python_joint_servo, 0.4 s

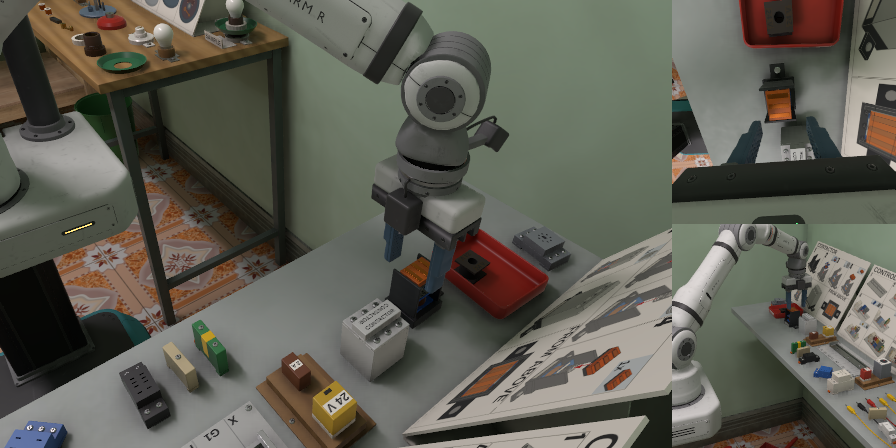R joints -35 46 69 1 65 -58, 607 381 92, 0 1 -100, 100 5 0, 54. Torso joints 463. Camera 880 30 502, -59 50 -63, 62 79 4
arm.servo_j([-0.604, 0.798, 1.203, 0.009, 1.134, -1.016])
arm.gripper.move(0.054)
torso.move(0.463)

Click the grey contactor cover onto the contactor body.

arm.servo_j([-0.499, 0.737, 1.302, 0.010, 1.096, -1.131])
arm.gripper.move(0.070)
